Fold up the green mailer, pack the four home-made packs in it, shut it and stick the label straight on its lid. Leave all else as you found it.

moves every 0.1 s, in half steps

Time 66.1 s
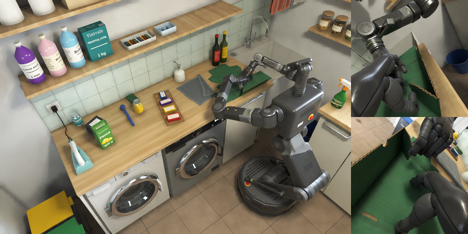C546 R625846679497600500417498444096t515490623i521606624m504606625r487607622l472604602e708817658 L616837652528594519423534446030t516484607i516422607m506456574r490460566l479461559e553810561

L563518480
L536512483
Rt499502500m502496502 L502498494
L471482507
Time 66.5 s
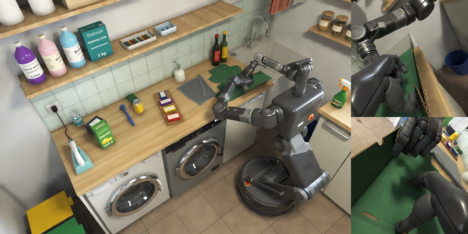C546 R625846679497600500417498444096t515491622i521606624m504607625r487607622l472604602e708817658 L621838650528594519423534446030t516484607i516422607m506456574r490460566l479461559e554811561

L450466509t500501500
L446454498
L446446483499498502500
L446448470499496502500e471468466
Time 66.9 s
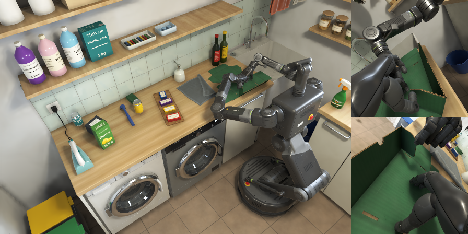C546 R625846679497600500417498444096t515491622i521606624m504607625r487607622l472604602e708817658 L611829649527594520423534445030t515484607i516422607m506456574r490460566l479461559e551808559

L437462464498494504500e469470456
L424482465494494508500
L412498466491498511500
L405512472489502515500
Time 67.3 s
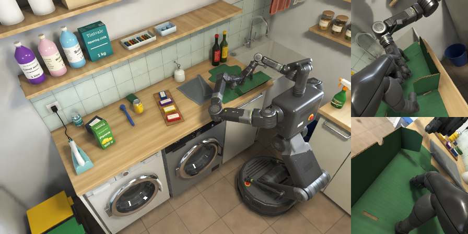C546 R625846679497600500417498444096t515491622i521606624m504607625r487607622l472604602e708817658 L595827642522596516423527442030t516484607i516422607m506456574r490460566l479461559e546803551

L402520475488504517500
Rt500502501 L401524477486504518500
L407530477487504516500e494486489
L420544478490502513500
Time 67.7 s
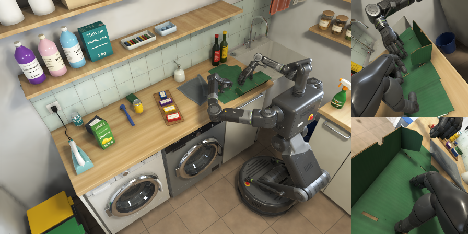C546 R625846679497600500417498444096t515490623i521606624m504606625r487607622l472604602e708817658 L575832637511599508419514442030t516484607i516422607m506456574r490460566l479461559e544801547

L434560480493502510500
L455582483495502507500
L473578486
Rt500502500 L488548493
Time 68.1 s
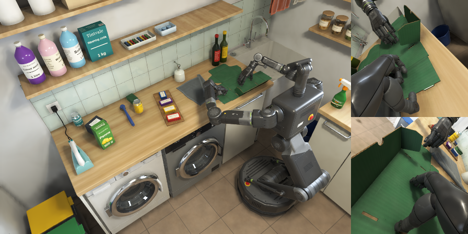C546 R625846679497600500417498444096t515490623i521606624m504606625r487607622l472604602e708817658 L566846634508600505418509443030t516484607i516422607m506456574r490460566l479461559e544806545

hold
L502498501
L503498499
Rm501496502
hold
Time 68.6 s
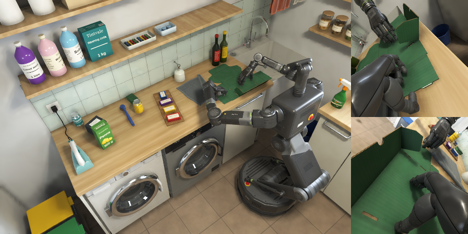C546 R625846679497600500417498444096t515490622i521606624m504606625r487607622l472604602e708817658 L566848634507600505418509443030t516484607i516422607m506456574r490460566l479461559e544807544

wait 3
Rm502497502
hold
hold
L502506501
Rm502497501 L504516502
L506520502
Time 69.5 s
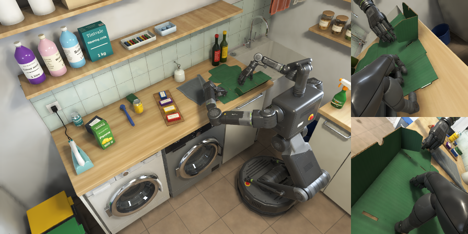C546 R625846679497600500417498444096t515490622i521606624m504606625r487607622l472604602e709817658 L566850634507600505418509443030t516484607i516422607m506456574r490460566l479461559e544808544

Rt501502501 L506514502
L509508504
L513508506
L513506506500500500500
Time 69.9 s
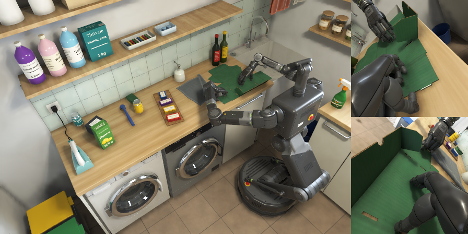C546 R625846679497600500417498444096t515490623i521606624m504606625r487607622l472604602e708817658 L567850635507600505419509443030t515484607i516422607m506456574r490460566l479461559e544808545

L511506505e499496502
Rt501502500 L509504504t501500500
L507502503
L507496503
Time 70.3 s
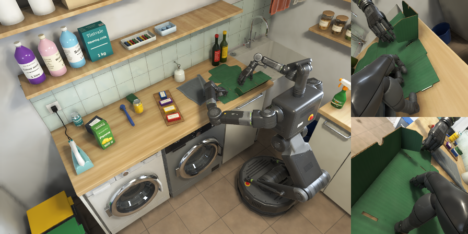C546 R625846679497600500417498444096t515490622i521606624m504606625r487607622l472604602e708817658 L568850635506600505419508442032t516485607i516422607m506456574r490460566l479461559e544807545

Rm502498502 L510490502
L511478505
L513468506
L518460508t500497499
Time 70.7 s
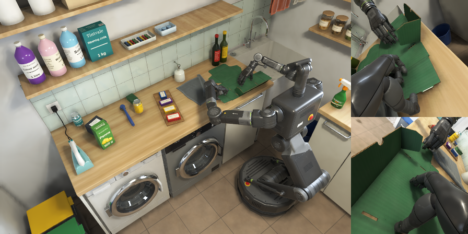C546 R625846679497600500417498444096t516490622i521606624m504606625r487607622l472604602e709817658 L568846636507600505419508442033t516487608i516422607m506456574r490460566l479461559e544806546

Rm501498501 L522456510
Rm501499501 L529454515t500495498
L533458519
L538464523t500495497
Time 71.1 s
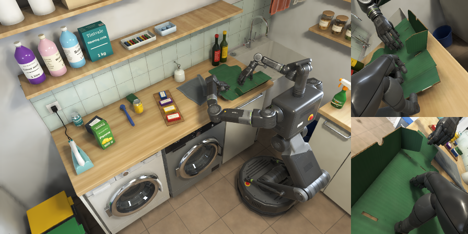C546 R625846679497600500417498444096t515490622i521606624m504606625r487607622l472604602e709817658 L572838638507600505419508442032t516486608i516422607m506456574r490460566l479461559e544802548

L543472525t500495497
L547480527
L549490528
Rm502500501 L546498529e513494530
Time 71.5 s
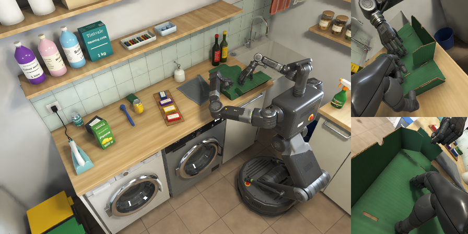C546 R625846679497600500417498444096t515491622i521606624m504606625r487607622l472604602e708817658 L580833643507600505419508443027t516480605i516422607m506456574r490460566l479461559e546800554

L545504528t500501500e513492530
L543510525t500502501e514500528
L542514525t500503501
L538520523t500504501
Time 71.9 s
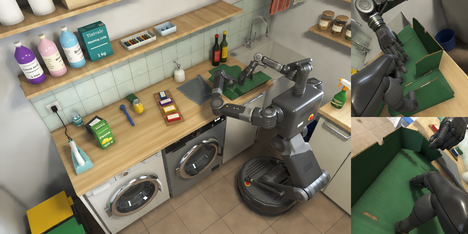C546 R625846679497600500417498444096t515491622i521606624m504607625r487607622l472604602e708817658 L588834648507600505418508443028t516482606i516422607m506456574r490460566l479461559e549799559

Rt502501501 L534524521t500504501
L524520515t500504501
Rm502498502
L488490493
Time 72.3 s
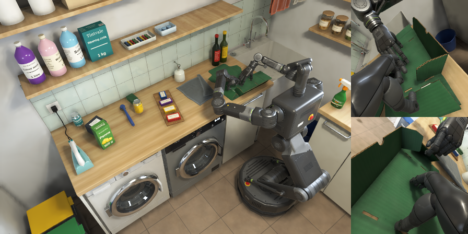C546 R625846679498600500418498444096t515491623i521606624m504607625r487607622l472604602e708817658 L592836651507600505418509443029t515483607i516422607m506456574r490460566l479461559e552801563

L470470485t501503500
L455460494502494501500t501502500
L447464512504490502500
L444474539504484502500
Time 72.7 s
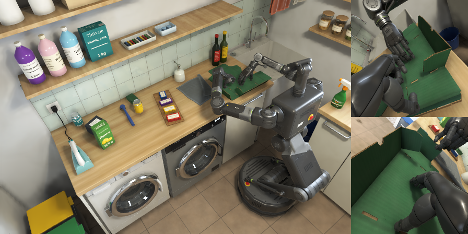C546 R625846679497600500417498444096t516491623i521606624m504606626r487607622l472604602e708817658 L582830651506600507421509439032t516486607i516422607m506456574r490460566l479461559e550798560

L441484561506480502500t500499500e519480532
L442496569506478502500e525484539
Rm501499501 L445508568507478503500e526488540
Rt501501500 L456530555506484502500e528506536
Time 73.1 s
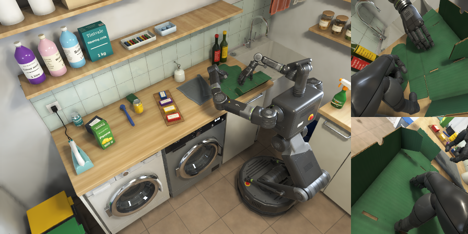C546 R625846679497600500418498443096t516491623i521606624m504606626r487607622l472604602e708817658 L571830665504599511431511429031t516485607i516422607m506456574r490460566l479461559e554795568

L467554540503490503500
L481582524501494503500
Rm501499501 L490592513
Rt501502501 L496568505
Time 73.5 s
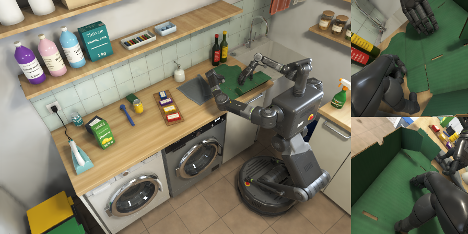C546 R625846679497600500418498443096t516491623i521606624m504607625r487607622l472604602e708817658 L567846670502599512433510426031t516485607i516422607m506456574r490460566l479461559e559801572

L497530501
hold
hold
Rt501501500
L501500498
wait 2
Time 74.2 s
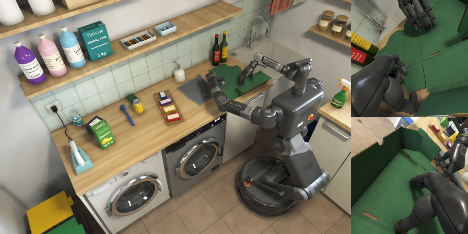C546 R625846679497600500418498443096t515491623i521606624m504607625r487607622l472604602e708817658 L567848670502599512433510426031t516485607i516422607m506456574r490460566l479461559e560803572

hold
hold
hold
Rm502498501
hold
hold
Rt502501500
hold
hold
hold
hold
Rt501501500m501498501
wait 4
L502508501
L504518502
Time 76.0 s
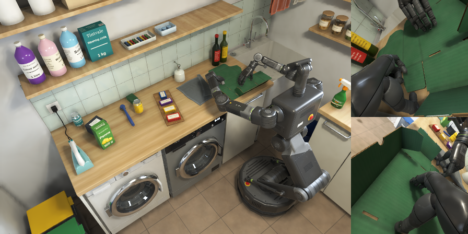C546 R625846679498600500418498443096t515491622i521606624m504607625r487607622l472604602e708817658 L567848670502599512433510426031t516485607i516422607m506456574r490460566l479461559e560804573

Rm502498502 L506520502
L507512503
L509508504
L513508506t500499500
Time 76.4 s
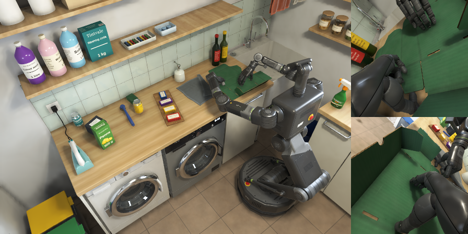C546 R625846679497600500417498444096t515491622i521606624m504607625r487607622l472604602e708817658 L568850671502599512433510426031t516485607i516422607m506456574r490460566l479461559e561805573

Rm502497502 L511506505
hold
L508504501
L508500501
L509494504t501499499
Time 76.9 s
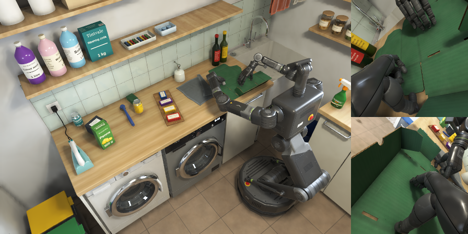C546 R625846679497600500418498444096t516490622i521606624m504606625r487607622l472604602e708817658 L569850671501599512433510426031t515485607i516422607m506456574r490460566l479461559e561805574

L509488504
Rm501498501 L511476505t501498499
L515466506
L518458508
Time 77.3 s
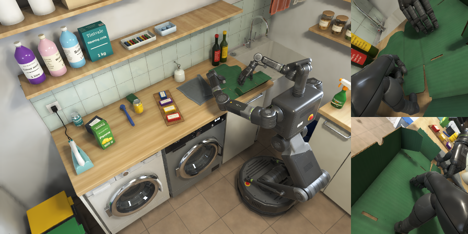C546 R625846679497600500418498443096t516490622i521606624m504606625r487607622l472604602e709817658 L569847671502599512433510426032t516486608i516422607m506456574r490460566l479461559e561803574

L523456512t501497498
Rm501499502 L530458515e509474510
L535462520t501496498
L539470521
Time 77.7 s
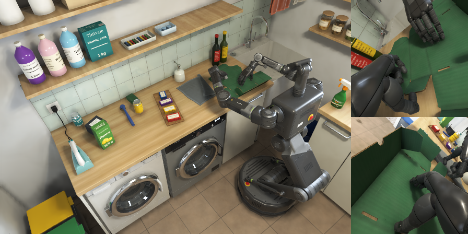C546 R625846679497600500418497444096t516490622i521606624m504606626r487607622l472604602e709817658 L574837674502599512433510426030t516484607i516422607m506456574r490460566l479461559e562798576

L542478525
Rm501500501 L543488525
L545494526
L543502527t501501500
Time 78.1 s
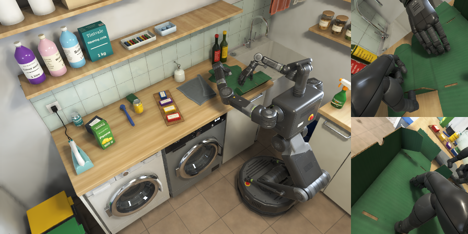C546 R625846679497600500418498444096t516491622i521606624m504606626r487607622l472604602e709817658 L582833679502599512433510426027t515481606i516422607m506456574r490460566l479461559e567795581

L541508526t502503500
L537514525t502503501
Rm502499501 L536520522t501504501
L536520522t500503501
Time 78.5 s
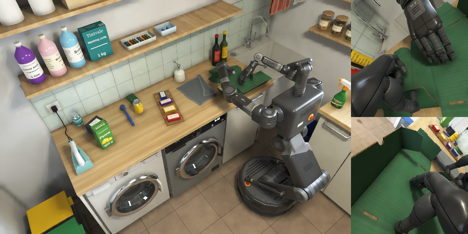C546 R625846679497600500418498443096t516491622i521606624m504607625r487607622l472604602e708817658 L589836684502599512433510426030t517484607i516422607m506456574r490460566l479461559e574796586

Rt500501500 L533522519
L530528517t500502500
L524534515e527506514
L519538512e525502513
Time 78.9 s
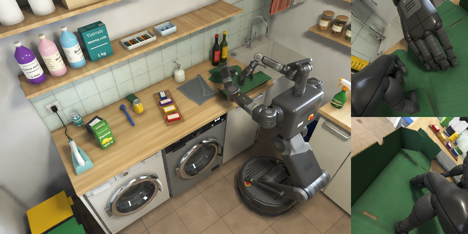C546 R625846679497600500417498444096t516491622i521606624m504607625r487607622l472604602e708817658 L595842688502599512433510426032t517486607i516422607m506456574r490460566l479461559e580797589

Rm501498501 L514538508t499500500
L507524503
Lt499499499
hold
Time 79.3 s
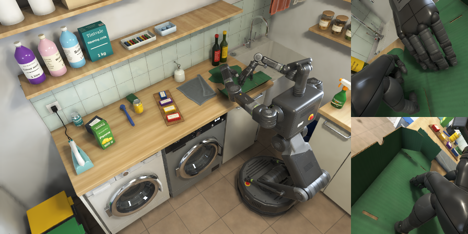C546 R625846679497600500417498444096t516491622i521606624m504607625r487607622l472604602e708817658 L596847689502599512433510426031t516485607i516422607m506456574r490460566l479461559e582798591

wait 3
L499498497
hold
Rm501497501
hold
hold
Rm501497502
hold
Lt500501500
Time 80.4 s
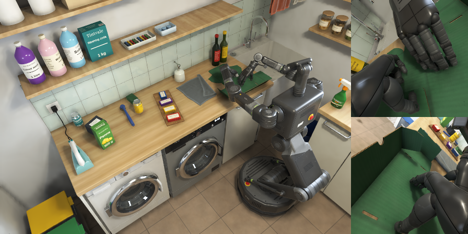C546 R625846679497600500418498443096t516491622i521606624m504607625r487607622l472604602e708817658 L596846689502599512433510426031t516485607i516422607m506456574r490460566l479461559e582798590

hold
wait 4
R506498496 L485474489
R511472500 L472450479
R518442508500500496500t499499501 L462436473t501500500
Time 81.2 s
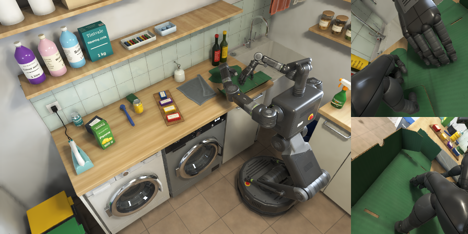C546 R626845679499600500418499443096t516492622i521606624m505605626r487607622l472604602e709816659 L594842688502599512433510426031t516485607i516422607m506456574r490460566l479461559e578797589

R529416515501502498500t499497501m500499500 L464436467
R539410521501504498500t499496500m499502499 L475438463498506499500
R544412524500506500500t500498500 L489442460496512500500
R542426518501510503500 L508446456490520502500
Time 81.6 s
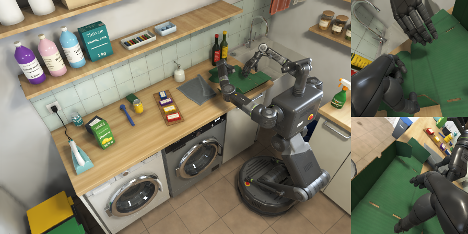C546 R634826684499600500416499446096t515488623i521606624m504606626r487607622l472604602e711808661 L589829680502599510429508430031t516485607i516422607m506456574r490460566l479461559e571792584

R541450507499516506500 L526448450488526503500t499500500
R536474492499526508500 L544456449488528503500e499470497
R534492482497532512500 L557466449488526503500e499476497
R530500476499534513500 L571488457490516502500e496492494
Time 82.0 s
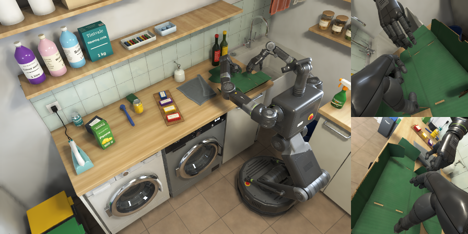C546 R641822683493600500408493462096t515488623i521606624m504606626r487607622l472604602e723809660 L598821670500600502418501443031t516485607i516422607m506456574r490460566l479461559e569786583

R531504474499536513500 L577502464495510502500e493502495
R529506473499536513500 L553508477
R529506473498536514500e584508471
R529504473498536514500
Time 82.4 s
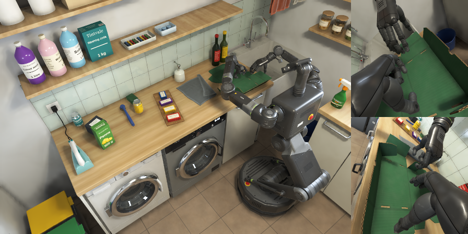C546 R647823678483599502402484487096t515488623i521606624m504606626r487607622l472604602e739812655 L607822667499600500416499445031t516485607i516422607m506456574r490460566l479461559e568786582

R531504474498536514500
R532506472498534514500
R532504472498536514500
R529504473499536513500
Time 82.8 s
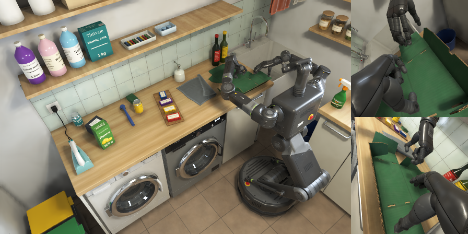C546 R653824673475597507404474512096t515488623i521606624m504606626r487607622l472604602e756810647 L607822667500600500416500445031t516485607i516422607m506456574r490460566l479461559e568786582

R529504473499536513500
R529506473499536513500
R527504473499532513500
R517502481499520508500
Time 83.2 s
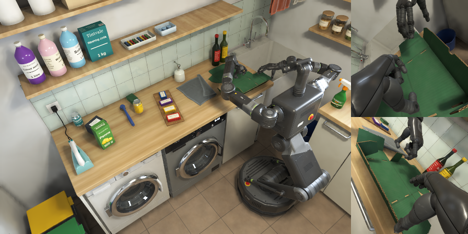C546 R659825669469594513412466533096t515488623i521606624m504606626r487607622l472604602e769802638 L607822667500600500416500445031t516485607i516422607m506456574r490460566l479461559e568786582

R507500490498508504500
hold
hold
hold
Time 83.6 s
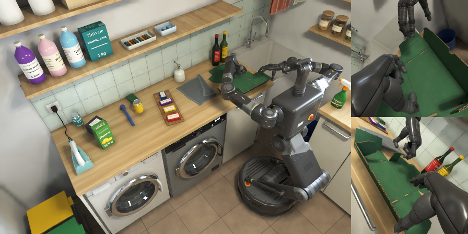C546 R659826668468594513413466535096t515488623i521606624m504606626r487607622l472604602e771800637 L607823667500600500416500445031t516485607i516422607m506456574r490460566l479461559e568786582

hold
hold
R497496497 L500496496
L500496496
hold
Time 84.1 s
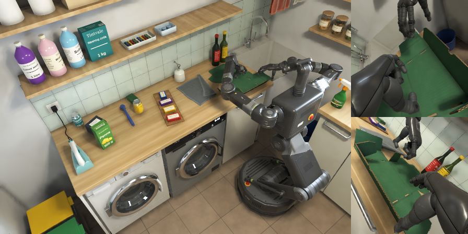C546 R659826668468594513413466535096t515488623i521606624m504606626r487607622l472604602e770801637 L607822667500600500416500445031t516485607i516422607m506456574r490460566l479461559e568786582

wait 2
Ri499500500m500493500r500499500
Ri497500500m500470495r500480501l501492504
Ri496500500m501447475r501448487l503463506
Ri496500500m502450459r502438457l507439486
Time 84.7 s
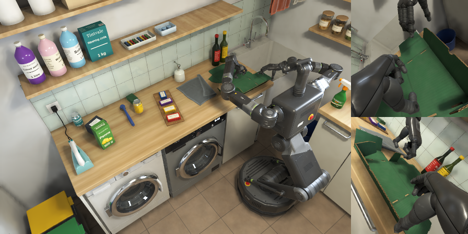C546 R659826668468594513413466535080t515488623i518605624m505561610r488566616l474578609e770801637 L607822667500600500416500445031t516485607i516422607m506456574r490460566l479461559e568786582

Ri497500500m502471457r502460447l506448460
Rl504475456
Rr501499488l501496474
Rm500500497r500500498
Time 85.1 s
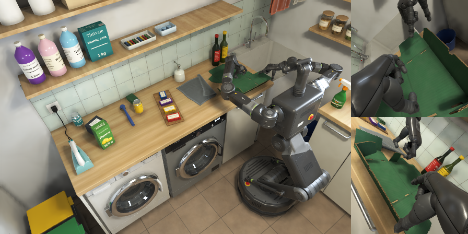C546 R659826668468594513413466535071t515488623i515604624m506543575r490540570l479538564e770801637 L607822667500600500416500445031t516485607i516422607m506456574r490460566l479461559e568786582

Rr500500498
Rm500500499r500500498l500500498 Lt501501504i500497506m500500504r500500501
Rr500500498 Lt504508512i500488514m499495522r500501514l501502505
Rr500500498l500500498 Lt500517516i502479516m498472544r498489539l501499526
Lt497523511i504478509m498449543r496455553l497476546
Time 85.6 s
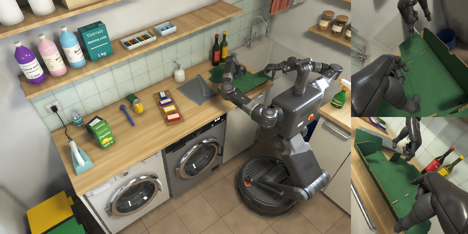C546 R659826668468594513413466535071t515488623i515604624m506544574r490540567l479538561e770801637 L607822667500600500416500445041t518490616i516412619m505455590r490462575l479463563e568786582

Lt499518504i505488502m499449525r497440539l492441538
Rl500501499 Lt499510499i503496499m500469507r500451515l492439515
Lm500483500r501474500l496463497
Lr500488498l500486494
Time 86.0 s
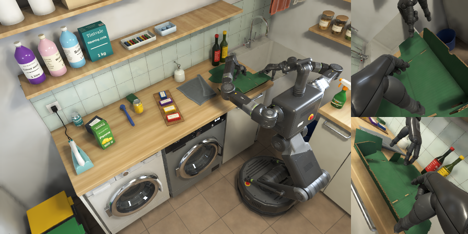C546 R659826668468594513413466535071t515488623i515604624m506544574r490540566l478539560e770801637 L607822667500600500416500445096t516511623i520398625m504399626r488399623l471401605e568786582

Ll501494497
Lr500497499
hold
hold
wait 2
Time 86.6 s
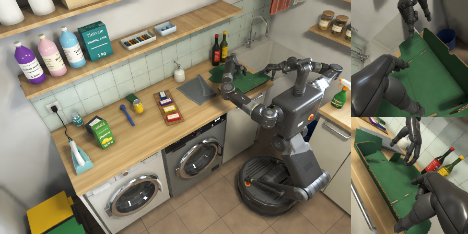C546 R659826668468594513413466535071t515488623i515604624m506544574r490540566l478539560e770801637 L607822667500600500416500445096t515512623i520399626m504394625r487393621l472396602e568786582

hold
R502506496t500505501i500495501 L502538496
R502514496t500511501i500489501 L502576496
R499518497t500512501i500488501 L502596496
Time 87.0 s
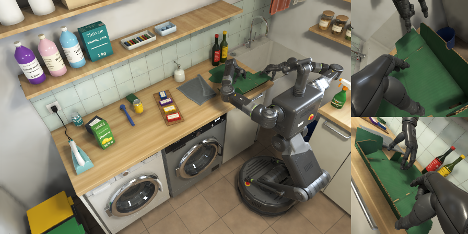C546 R659827668468594513413466535062t515493624i515598626m506544574r490540566l478539560e771801637 L607830666500600500416500445096t515512623i520399626m504394625r487393621l472396602e567790581

R499516497t500511499i500492498 L500582500
R499518497t500510494i500492490 L501568498e503532499
R502518496t500512486i500489483 L502550496
R502518496t501512490i500492494 L500536496
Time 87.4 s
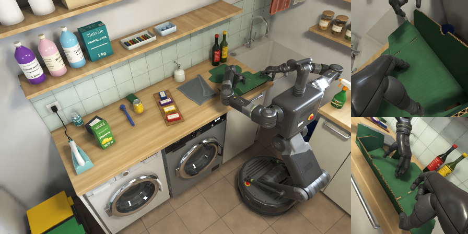C546 R659832668468594513413466535035t516512615i516580613m506544574r490540566l478539560e771801636 L607845667500600500416500445096t515512623i520399626m504394625r487393621l472396602e567798581

R502518496t500512497i501490499m500500498r500500498l501500498 L499528497
R499518497t499501495i500499495m499500500r501500500l501500500 L499518497
R498518499t499503496i500498498m500500499r500500499
R497518501t501510494i501491497m500500498r500501498l500500498 Li501495498
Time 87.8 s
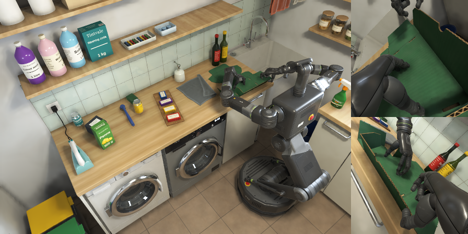C546 R659836668468594513413466535027t515518610i516576612m506544573r490540565l479539559e771801636 L607846667501600502416502445096t515512623i520398625m504394624r487393621l472396602e567800580

R499518502t502520493i503482495m501500497r500500497 Li501494498
R500510500t500495499i499505497m500500502r500500502l500500501 Li501493498m500499502
Rt501494499i500506498m500500503r500500502l500500502 Lm499499502
Rt500486500i499512499 Li500499500
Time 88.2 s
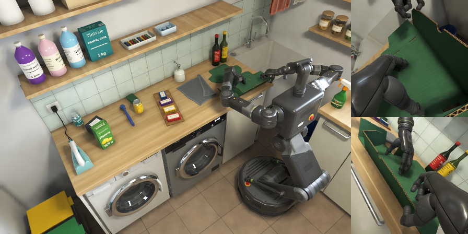C546 R659838668468594513413466535021t516522607i516573609m506543574r490540565l479539559e772802636 L607846667501600502416502445096t515512623i521392624m504394625r487393621l472396602e567800580

Rt500493500i500506499r500500501
Li500502501
Ri499502500
R497500501
R497500503 Lt500499500m499498501
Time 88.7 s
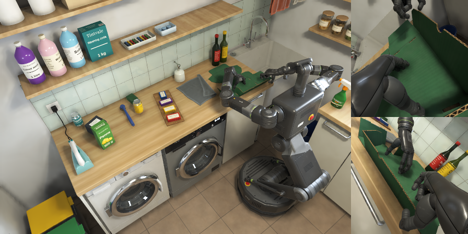C546 R659838668468594513413466535031t516515607i516578608m506544574r490540566l479539559e772802636 L607846667502600502416503445096t515512623i521394624m504394625r487393621l472396602e567800580

R496500505
Lt500498500
Lt501496501m499498501
hold
Lt501496501m499498501
hold
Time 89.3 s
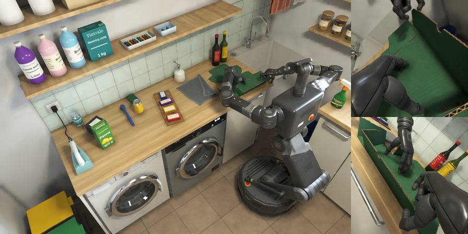C546 R659838668468594513413466535031t516515607i516578608m506544574r490540566l479539559e771802636 L607846667501600502416503445096t515510623i521394624m504394625r487393621l472396602e567800580

Lt500497500
hold
Lt500498501m498498501
Lt500499501
hold
Lm498497500
